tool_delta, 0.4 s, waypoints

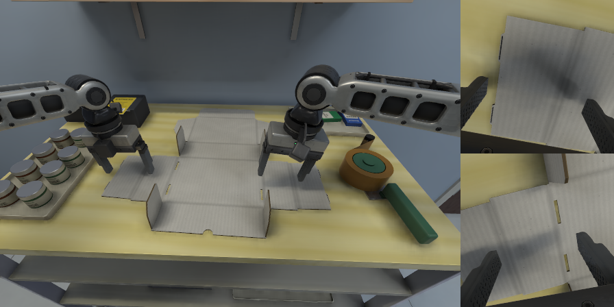R 119 348 329, -12 99 1, -99 -12 7, 85. L -266 383 377, 6 100 -1, 100 -6 -7, 106. Base. Head 0 41. Camera 409, 0 66 75, 100 0 0

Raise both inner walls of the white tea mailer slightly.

R480424529508500500521 L500500511502500500500 B500500500
